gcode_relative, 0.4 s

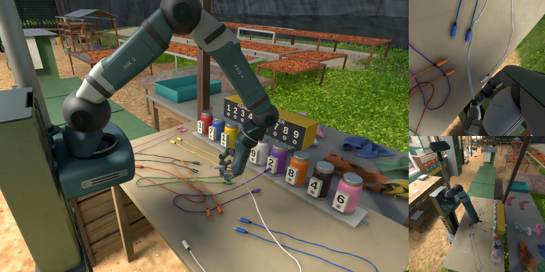R 404 -109 1067, -37 76 -54, -34 -65 -68, 0, tips 20 34 107, 18 58 108, 6 40 64. Base. Camera 5 -672 1540, 46 76 -46, 85 -52 0

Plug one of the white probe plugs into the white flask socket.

G91 G1 X26.5 Y26.9 Z20.3 A5.2 B-12.2 C24.9 S0.4
